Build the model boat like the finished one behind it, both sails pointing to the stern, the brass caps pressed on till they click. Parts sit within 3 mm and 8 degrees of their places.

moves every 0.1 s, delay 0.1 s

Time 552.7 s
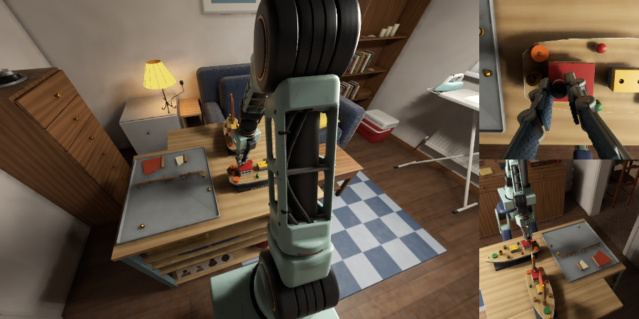C545 R501635383491599514586501551018e516510305 E484545

R500506500
R500504500
hold
hold
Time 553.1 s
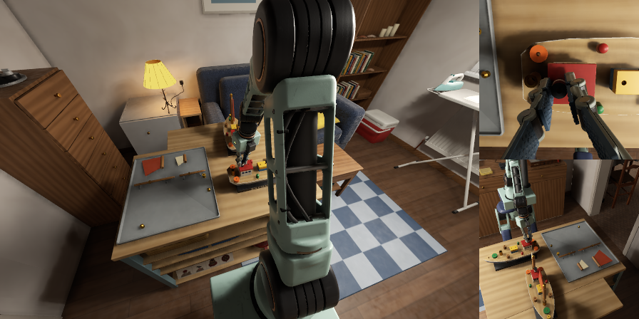C545 R501637383491599514586501551018e516511306 E484545

hold
R500500500500500500510
hold
hold
hold
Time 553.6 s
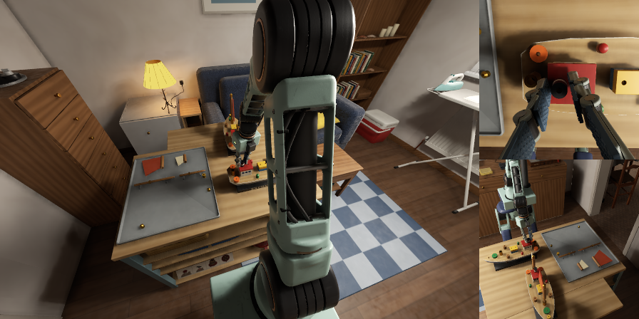C545 R501637383491599514586501551029e516511306 E484545

hold
hold
R500492500
R500482500
R497470500500499500500
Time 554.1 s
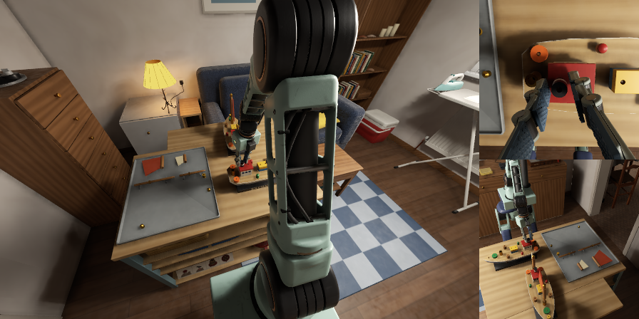C545 R501635383491599514586501551029e516511305 E484545

R491464502501498500500
R476469504501497500500
R461480506501496501500
R454495508501495501500
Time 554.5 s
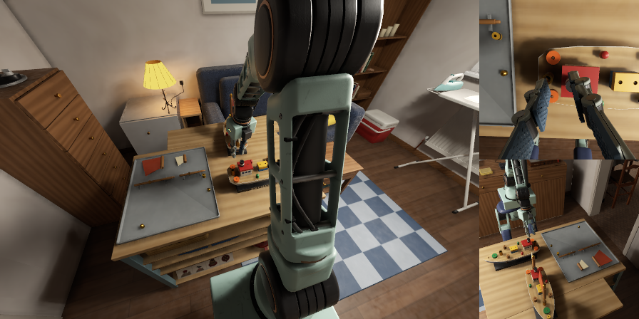C545 R492621384490598515584500555029e515508299 E484545

R451506508502494502500
R453516507502493502500
R455522508503493502500
R457527507503493502500e480514518
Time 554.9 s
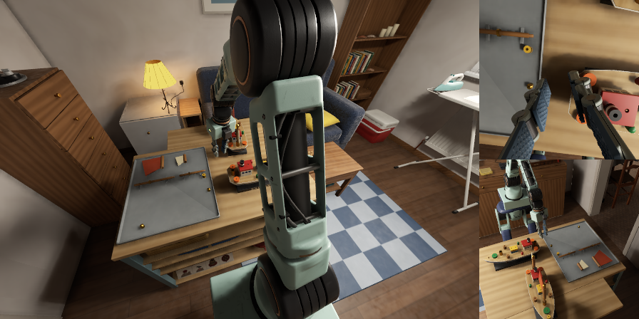C545 R474625387487598516579500562029e510511304 E484545

R461530506502494502500e480515519
R465534506502494502500e482518521
R470538506502494502500
R476541504502495502500
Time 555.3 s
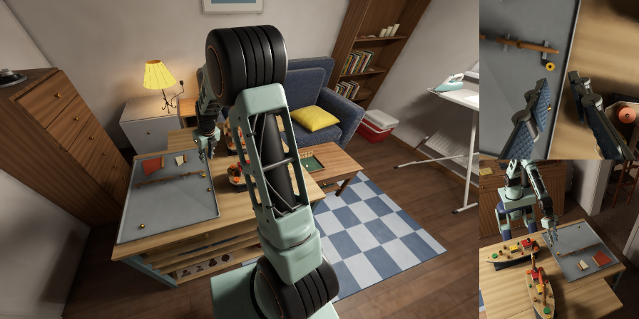C545 R458639390483597518573500569029e501518312 E484545

R482541503502496502500
R490535501502497502500
R496526500501498501500
R500513500
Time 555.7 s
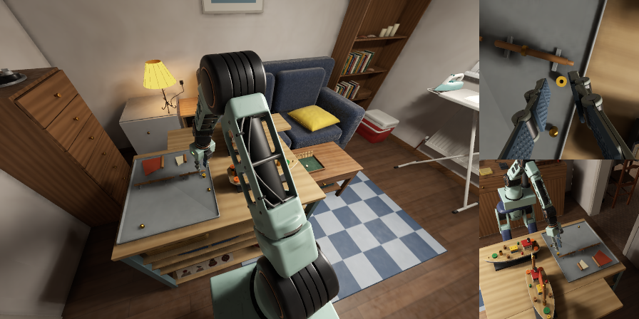C545 R451655390480596519569500573029e496526321 E484545

hold
hold
hold
hold
R500507500
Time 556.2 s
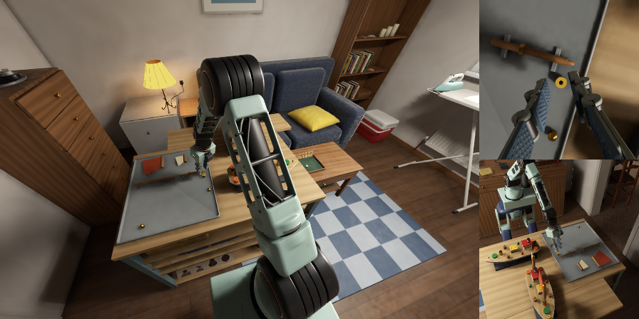C545 R451657391480596519568500573029e496528323 E484545

R500514499
R500522500
R500525500
R500519500
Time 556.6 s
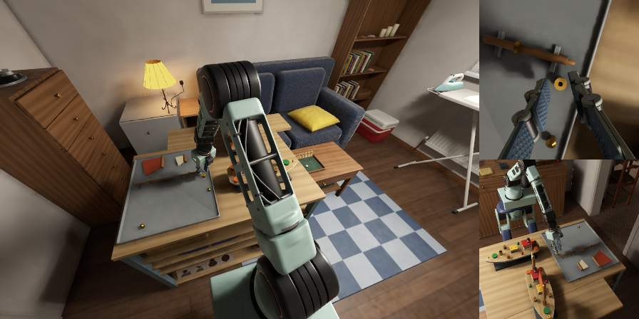C545 R451664390480596518568500573029e495531325 E484545

R500508500
R500501500
hold
R500500500500500501471
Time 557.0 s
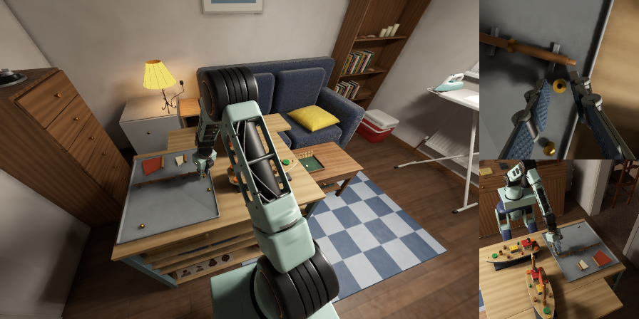C545 R451668390480596519569500573029e494534328 E484545

R500500500
R500500500500500500500
hold
hold
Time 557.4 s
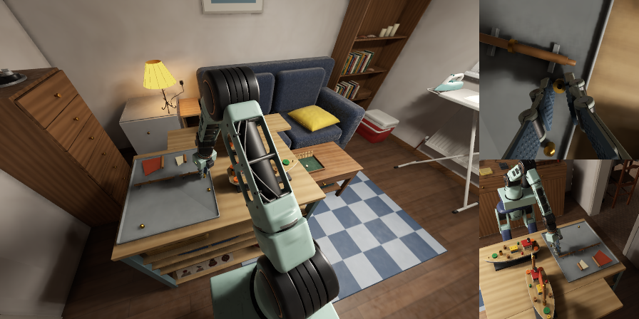C545 R451668390479596519569501573016e495534328 E484545

hold
hold
hold
R501490500
R501478500
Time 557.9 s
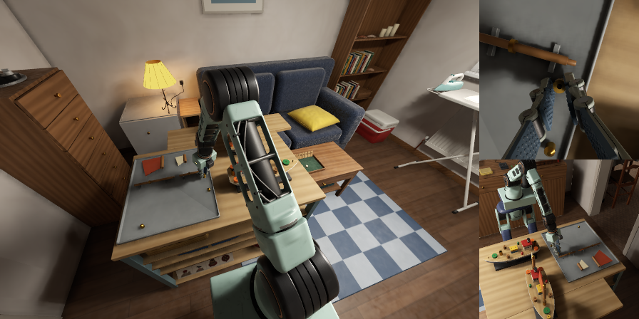C545 R451666390479596519569501573016e495533327 E484545

R502464500
R504456500
R508450501
R512448501
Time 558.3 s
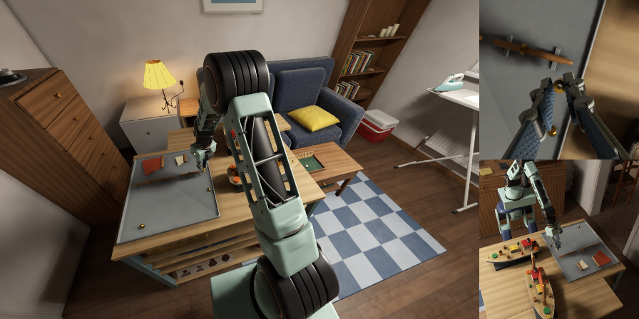C545 R453648391479596519569501573016e500523319 E484545

R518449502
R524451502500499500500
R531456503500498500500
R537461504500498500500
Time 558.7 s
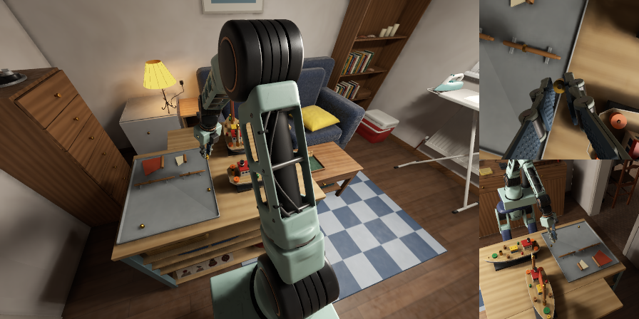C545 R461629391479596519568500574016e506516312 E484545

R543468504499497500500
R547474504499496500500
R551480505500496499500
R552486504500496499500
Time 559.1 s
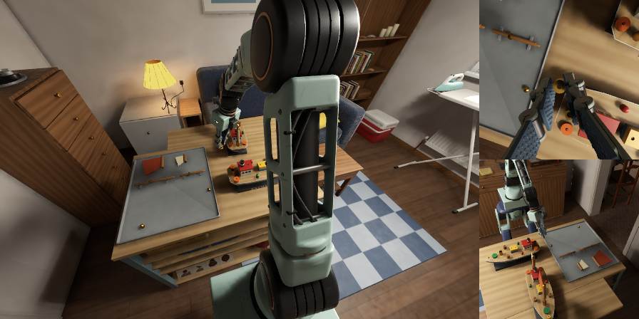C545 R482615393478596518564501577016e518510304 E484545

R554491505500496499500
R554496505500496500500
R555501505500496500500
R554505504500496500500
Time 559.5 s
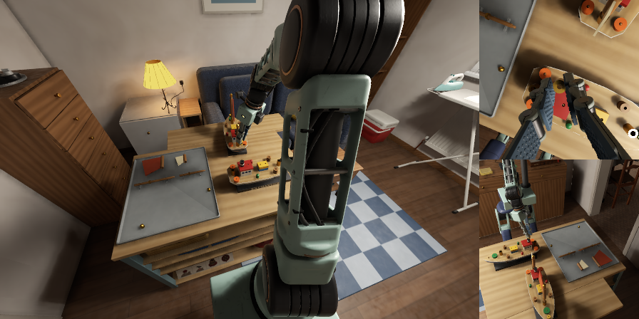C545 R503612395477596517559500581016e524509303 E484545

R554508505500495499500
R554510505500496499500e515507513
R554513505500496499500
R553516504500497500500
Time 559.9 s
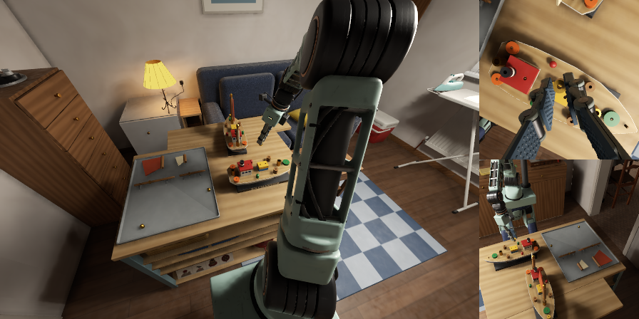C545 R527616398476596515554500584016e532511307 E484545

R552518504500497500500
R551520504
R549523504500498499500
R549526504
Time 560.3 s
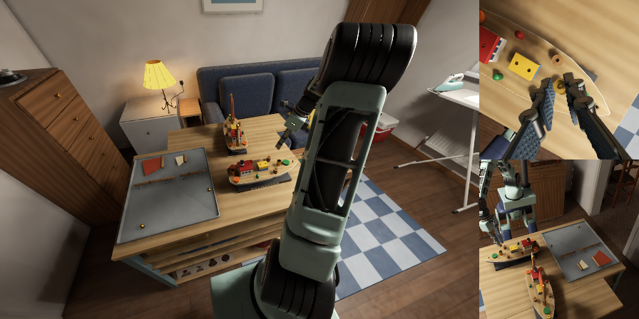C545 R549624400475596514550501587016e541517314 E484545

R545529504
R539531504
R526530503
R514525501
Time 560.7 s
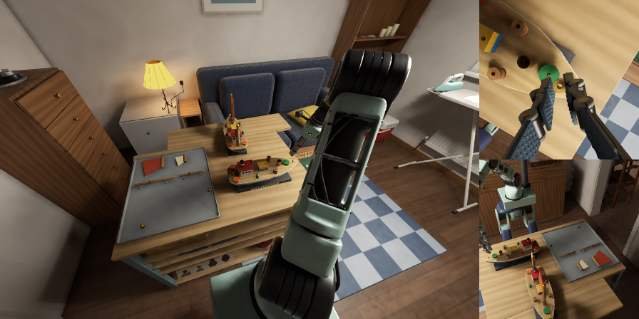C545 R568639401474596513549501587016e553528323 E484545

R504514500
R501504500
hold
hold
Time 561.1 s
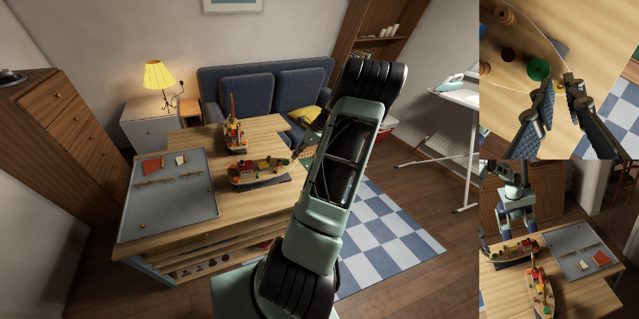C545 R569642402475596514549500587016e555529324 E484545

R499502500499500500500
R499505500498500500500
R500506500498500500500
R500506500
R500506500
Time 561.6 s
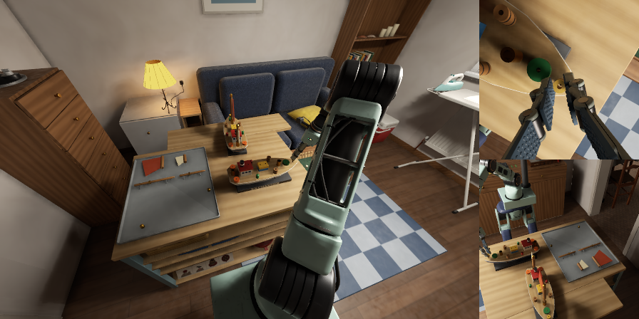C545 R569644401475596512549502587016e555531325 E484545

R500508500
R500508501
R500507500
hold
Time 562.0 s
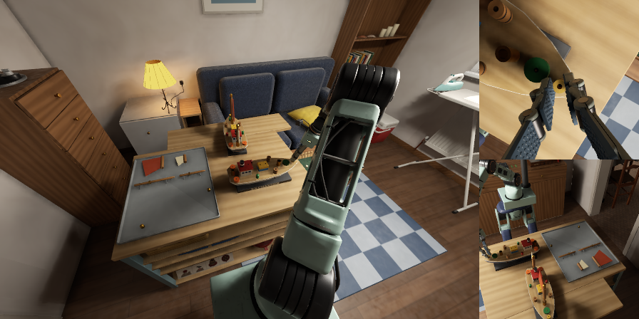C545 R569647402475596512549502587016e555532326 E484545

hold
hold
hold
R500500500500500500510
hold
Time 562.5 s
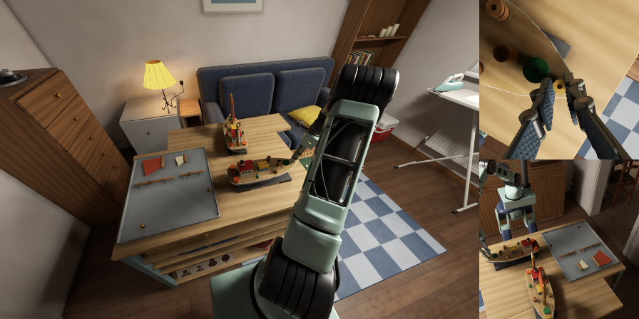C545 R569648402475596512549502587016e555532326 E484545

hold
hold
hold
hold
R500491500
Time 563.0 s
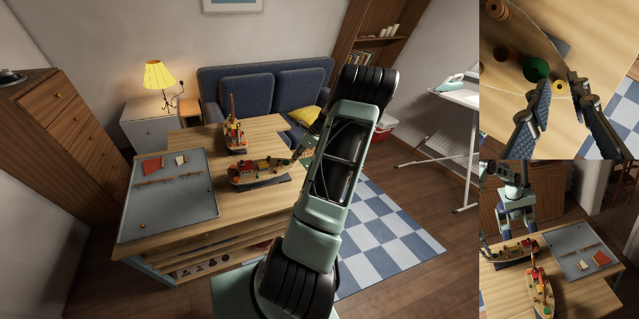C545 R569648401475596512549502587026e555532326 E484545

R498480500
R488470499500499501500
R476466498501497502500
R463470496501496503500
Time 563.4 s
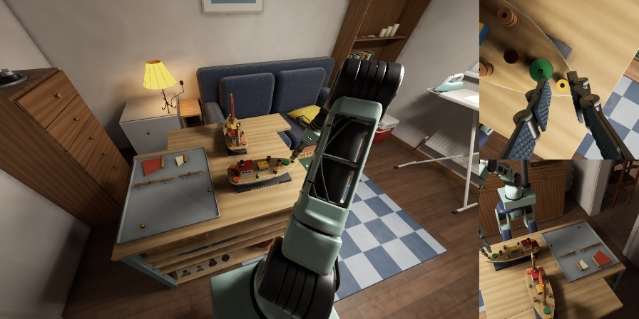C545 R567640401475596512549502587026e553529324 E484545

R453477494501495503500
R448485494501495503500
R447490495502495503500
R446493494502494504500
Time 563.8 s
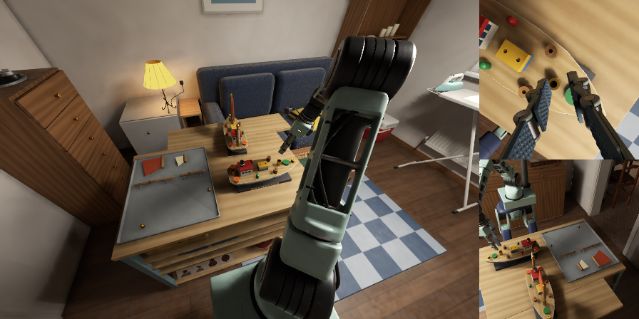C545 R546629399470595512542502591026e545519316 E484545

R445495494501494504500
R446497494501494504500e484494496
R446498494502493505500e485495497
R445500493502493505500
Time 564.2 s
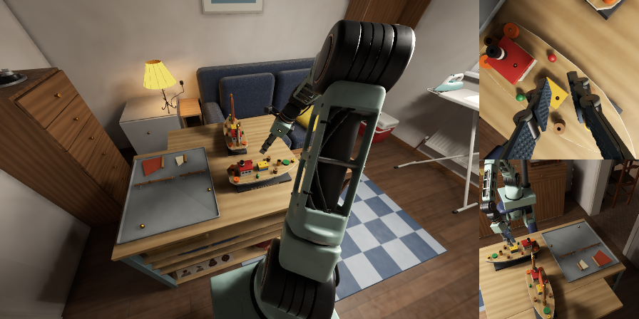C545 R525627396465593512535502594026e539516314 E484545

R445501494501493505500
R445502494501493505500
R445503494501492505500
R445503494501492506500
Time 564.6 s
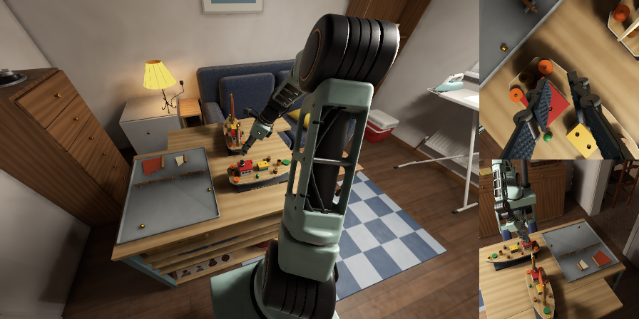C545 R498628393456589509523502597026e533516314 E484545

R447504494502493506500
R446505494502493506500
R445505494501492505500
R445506494500492505500
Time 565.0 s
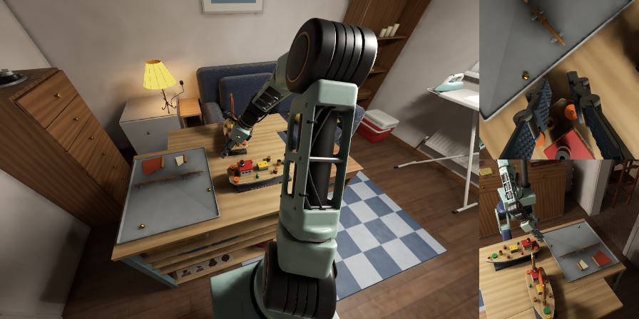C545 R478630391449586506514501599026e530518317 E484545

R446507494501493506500
R447507494501493506500
R447507494501493505500
R445509494500492505500
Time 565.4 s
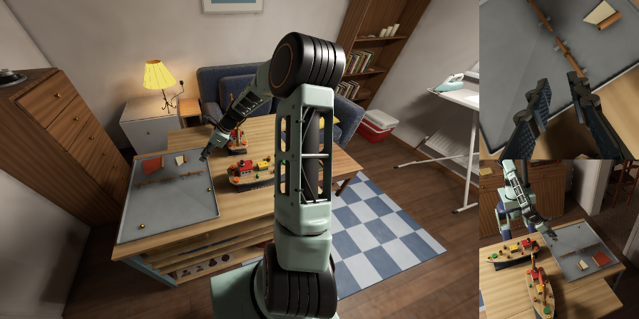C545 R454632388442582500502501600026e525523324 E484545

R447510494500493505500
R447511493500493506500
R447511493500494506500e478522516
R447512494500494505500
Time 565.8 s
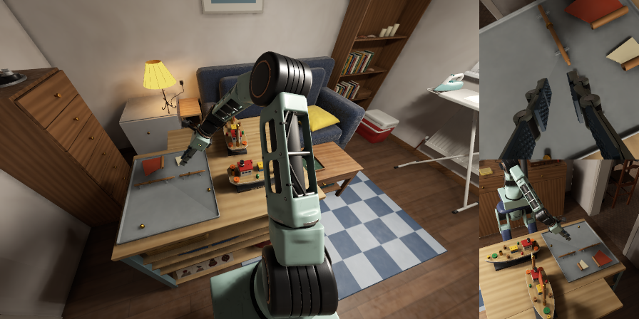C545 R431637385437577493490501600026e518531332 E484545

R447512494500494504500
R448514494500494504500
R449515495500495505500
R450517495500496504500
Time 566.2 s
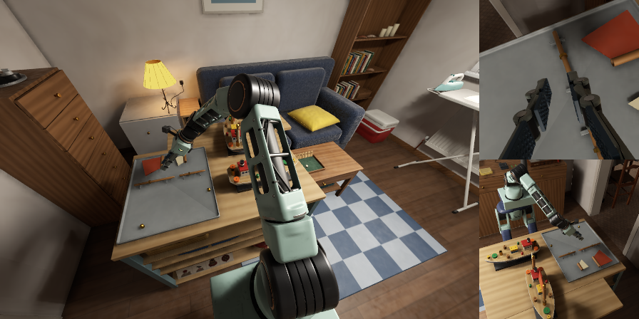C545 R405643381433573485480501598026e502546340 E484545

R451520494500496504500
R452524494500496504500
R458526496500497503500
R472526497500498502500
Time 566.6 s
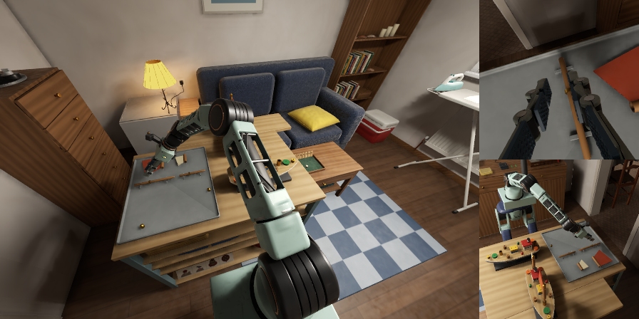C545 R386651379431569480474501596026e492558342 E484545

R486523499
R495514500501500501500
hold
hold
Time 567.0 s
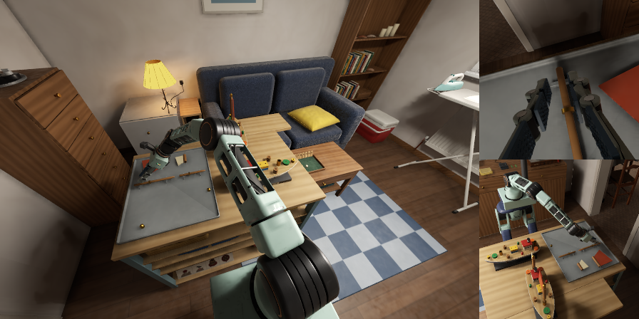C545 R378660378430568479471501596026e486569343 E484545

hold
hold
R500506501499500501500
R501513501
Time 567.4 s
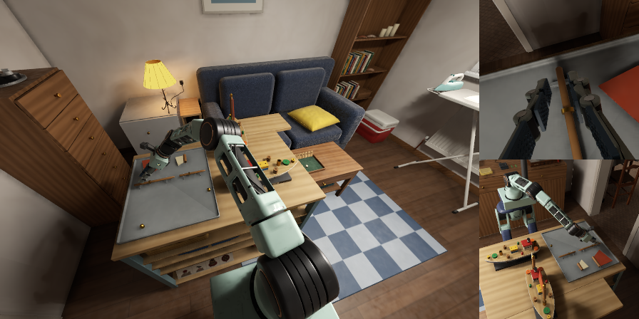C545 R378660378430568479471500596026e486570343 E484545

R501522501
R500524500
R500519499
R500508500
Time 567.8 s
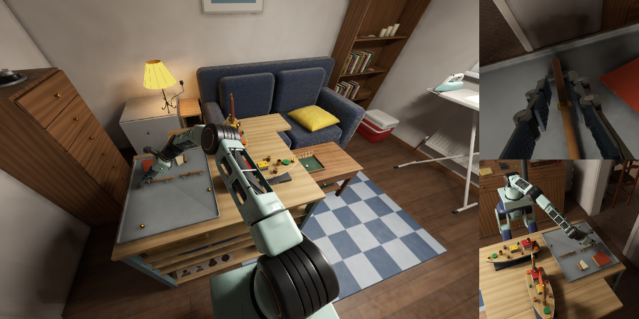C545 R378668378429567478471501596026e486576344 E484545

hold
hold
R500500500500500500474
hold
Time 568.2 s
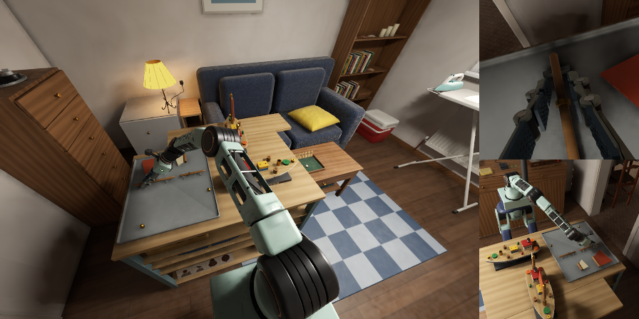C545 R378670378429567478471501596026e486577345 E484545

hold
hold
hold
hold
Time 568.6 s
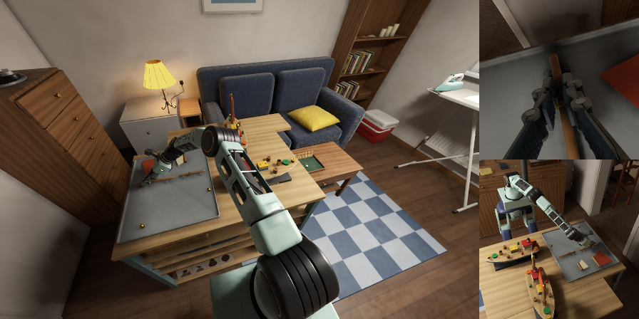C545 R378670378429567478471501596011e485577345 E484545

hold
hold
R500491500500500499500
R501479500500500498500
R502463501501500497500
